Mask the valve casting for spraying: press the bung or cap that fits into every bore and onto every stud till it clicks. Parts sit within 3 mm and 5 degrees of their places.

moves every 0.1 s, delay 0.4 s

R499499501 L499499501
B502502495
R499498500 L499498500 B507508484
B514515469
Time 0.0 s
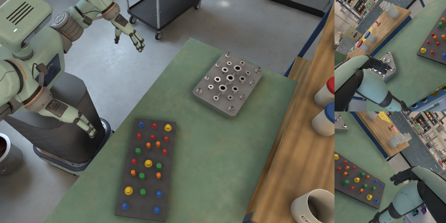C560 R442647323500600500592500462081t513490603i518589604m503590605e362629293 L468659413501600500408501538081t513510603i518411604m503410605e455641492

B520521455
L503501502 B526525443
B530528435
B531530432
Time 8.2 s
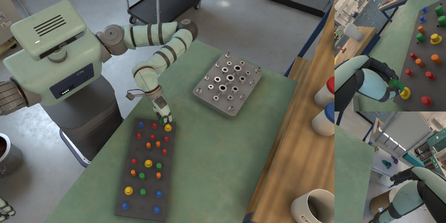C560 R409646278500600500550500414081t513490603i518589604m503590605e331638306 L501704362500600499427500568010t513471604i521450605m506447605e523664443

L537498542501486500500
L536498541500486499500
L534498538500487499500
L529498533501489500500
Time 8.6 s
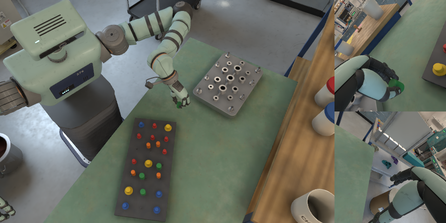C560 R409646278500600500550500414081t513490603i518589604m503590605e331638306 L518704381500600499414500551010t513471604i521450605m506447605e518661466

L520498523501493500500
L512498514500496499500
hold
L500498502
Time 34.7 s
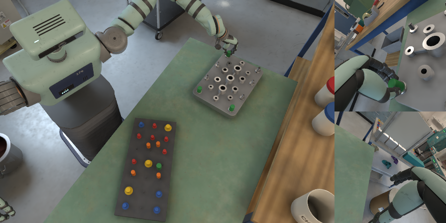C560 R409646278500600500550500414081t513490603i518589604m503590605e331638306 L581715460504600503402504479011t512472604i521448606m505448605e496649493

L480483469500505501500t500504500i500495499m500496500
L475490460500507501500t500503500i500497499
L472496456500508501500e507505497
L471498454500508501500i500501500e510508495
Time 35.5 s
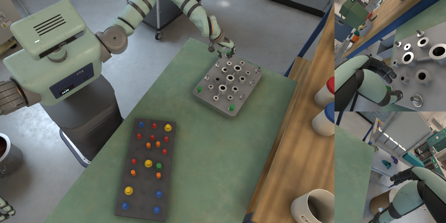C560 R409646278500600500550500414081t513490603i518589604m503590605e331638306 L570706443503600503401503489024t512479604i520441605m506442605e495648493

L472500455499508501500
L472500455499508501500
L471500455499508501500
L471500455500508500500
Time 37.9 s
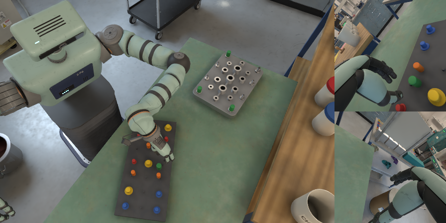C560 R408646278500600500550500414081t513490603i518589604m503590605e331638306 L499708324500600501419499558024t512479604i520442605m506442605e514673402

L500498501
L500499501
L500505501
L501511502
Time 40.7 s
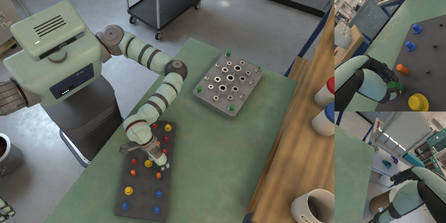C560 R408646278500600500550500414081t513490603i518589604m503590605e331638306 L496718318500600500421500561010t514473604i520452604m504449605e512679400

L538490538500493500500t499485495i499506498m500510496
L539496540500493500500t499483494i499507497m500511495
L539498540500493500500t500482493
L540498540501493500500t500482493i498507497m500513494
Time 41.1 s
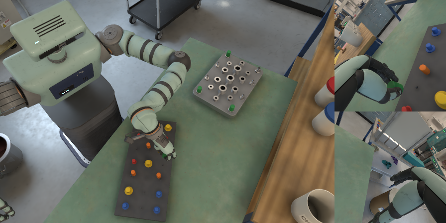C560 R408646278500600500550500414081t513490603i518589604m503590605e331638306 L502706324500600500418500558010t514473604i520452604m504449605e515672405

L539499539501493500500i498506498
L538499539500493500500
L539499539500493500500
L539498539501493500500
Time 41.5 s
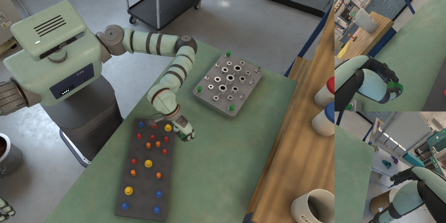C560 R409646278500600500550500414081t513490603i518589604m503590605e331638306 L521703343500600499412500548009t513473603i520454604m504449605e522671424

L538499539501493500500
L538499539500493500500
L538498539500493500500
L538498539500493499500
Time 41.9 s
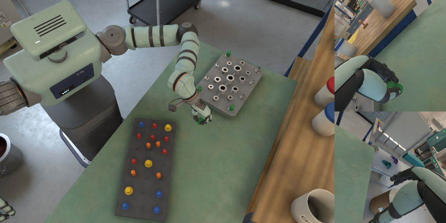C560 R409646278500600500550500414081t513490603i518589604m503590605e331638306 L538703360500600499408500538008t513472603i519454604m504449606e524670442

L538498539500493499500
L538498539500493500500
L538498539500494500500
L538498538500494499500i499505498m500514493
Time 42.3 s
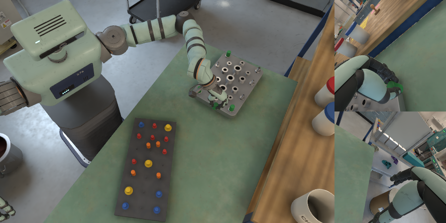C560 R409646278500600500550500414081t513490603i518589604m503590605e331638306 L555703377499600500404500529008t513472603i519454604m504449606e522668457

L538498538500493499500
L537499539501493499500
L537498539501493499500
L537498538500493499500
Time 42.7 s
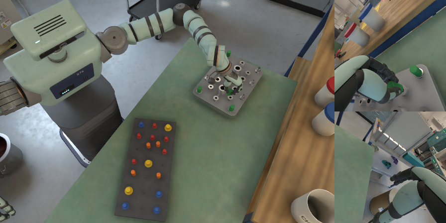C560 R409646278500600500550500414081t513490603i518589604m503590605e331638306 L573703395499600499402499519008t513472603i519454604m504449606e519666467

L537499538500493499500t499483494
L538499538500493499500
L536499536500493499500
L533499533500494499500
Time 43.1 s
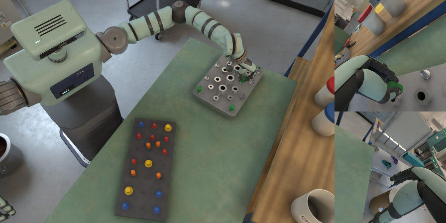C560 R409646279500600500550500414081t513490603i518589604m503590605e331638306 L590703412500600500400500509008t513472603i519454604m504449606e517666471

L527499527501495499500
L518501519501497499500i500504499
L509500510
L502499503
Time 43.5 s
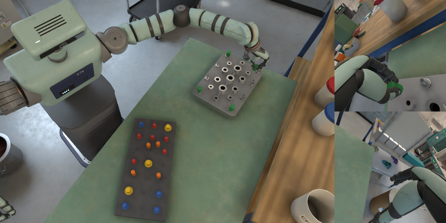C560 R409646279500600500550500414081t513490603i518589604m503590605e331638306 L605703427499600499400499499009t512473604i519454604m504449606e519668468

L499498500t499485495i499502499m500513493
Lt499488496i499500500m500512494
hold
L498498500500499500500
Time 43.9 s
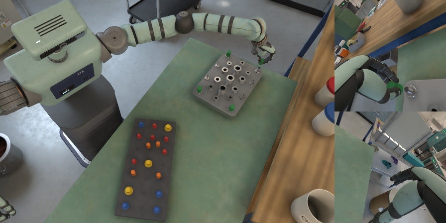C560 R409646279500600500550500414081t513490603i518589604m503590605e331638306 L614704436500600499400500495009t512473604i520454604m504449606e522671461

L498499499
L498503496501500499500
L497508494502500497500
L498508496
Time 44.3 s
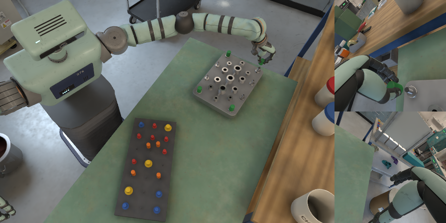C560 R409646279500600500550500414081t513490603i518589604m503590605e331638306 L614704436500600500400500495009t512473604i520453605m504449605e522671461

L498507500
L498508500
L498508500
L498508501
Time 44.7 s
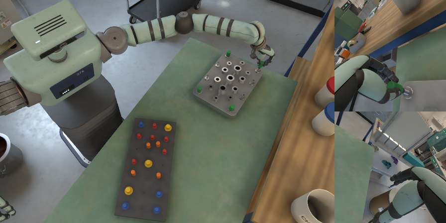C560 R409646279500600500550500414081t513490603i518589604m503590605e331638306 L614707434502600502400503494010t512473604i520453605m504449605e522672462

L498509501
L498509500
L499508500
L499507500t499487495i500502499
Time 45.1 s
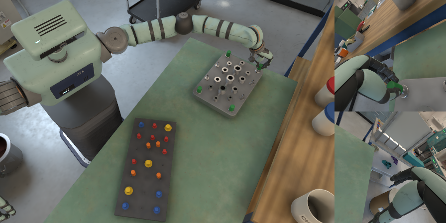C560 R409646279500600500550500414081t513490603i518589604m503590605e331638306 L614711434502600502400503494010t512473604i520453605m504449605e522673462

L499508500t499485495i500503499m500513494
L499508500t500484494i499504498m500515493
Lt500483494
Li499503499m500516492
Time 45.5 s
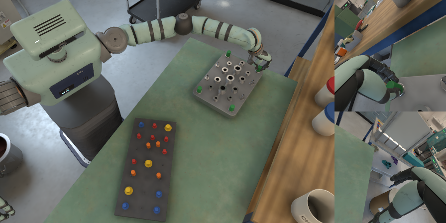C560 R408646279500600500550500414081t513490603i518589604m503590605e331638306 L614715434503600501400503494009t512473604i520453605m504449605e522675463

Li500502500m500515493
L499503501t500487496i500501500m499511495
L499501501t500495499m499504499
L499500500t500501500i499500500m499500500
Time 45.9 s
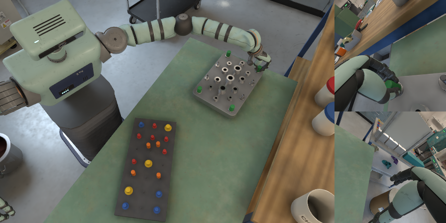C560 R408646278500600500550500414081t513490603i518589604m503590605e331638306 L614716434503600502400503494008t512472603i519454604m505448605e522675463

L499498501i500499500m499499500
L499496501t500502500i500497500m499499500
L499488501t500502500i500497500m499498500
L496480499500501500500t500503500i500495500m500496500
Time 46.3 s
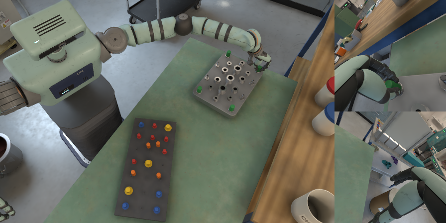C560 R408646278500600500550500414081t513490603i518589604m503590605e331638306 L614716434503600502400503494009t512473604i520454604m505447605e522675463

L484477490500503500500t500503500m500497500e496487508
L471479479500506500500t500499500i500501500m500501500
L462487473500508501500i500498500
L458494469500510501500t501499501i500497501m501502500
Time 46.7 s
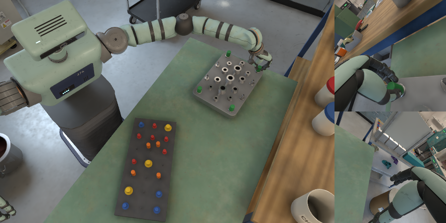C560 R409646279500600500550500414081t513490603i518589604m503590605e331638306 L614713434502600501400502494015t512476604i520452604m505445605e522675463

L457498467500510501500i500495501
L457499467499510501500
L457499468499511502500
L456499468500511502500
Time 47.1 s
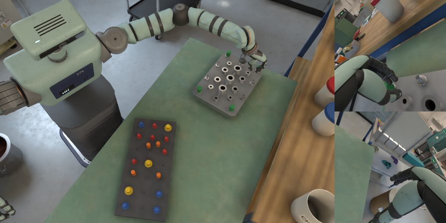C560 R409646279500600500550500414081t513490603i518589604m503590605e331638306 L601706424503600502400503504016t512476604i520450604m505445606e518668470

L456499467499510501500
L456499467499510501500
L457499468500510502500
L457499468500510502500
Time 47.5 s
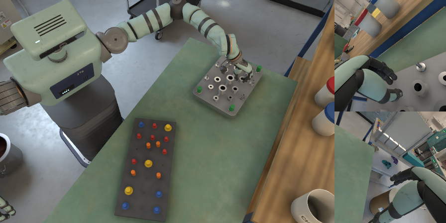C560 R409646279500600500550500414081t513490603i518589604m503590605e331638306 L583706410502600502402502520018t513476605i520445605m506445606e515664475

L457499467499511501500
L457499467499511501500e508506483
L457499467500510501500
L456499467500510501500
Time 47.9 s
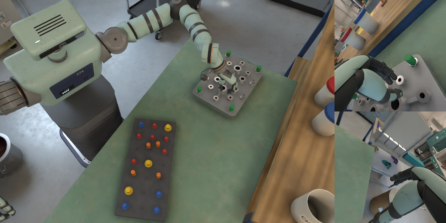C560 R409646278500600500550500414081t513490603i518589604m503590605e331638306 L564707395502600501406501534018t513476605i520445605m506445606e516664474

L457500468500510501500
L458499468499510501500
L457499468499510501500
L457499469500510501500
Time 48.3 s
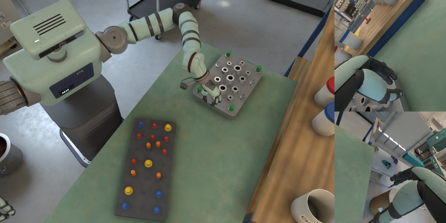C560 R409646279500600500550500414081t513490603i518589604m503590605e331638306 L546707380502600501412501548018t513476605i520445605m506445606e519666468

L457500469500510501500
L458500468500510500500
L458499468500510500500
L458499469499510501500
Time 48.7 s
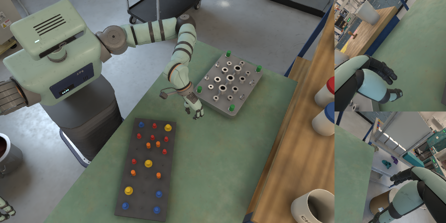C560 R409646278500600500550500414081t513490603i518589604m503590605e331638306 L527707366501600500421500561018t513476605i520445605m506445606e523671456

L460501472499510501500
L465503476500509501500
L476506483500506501500
L486507490499503500500
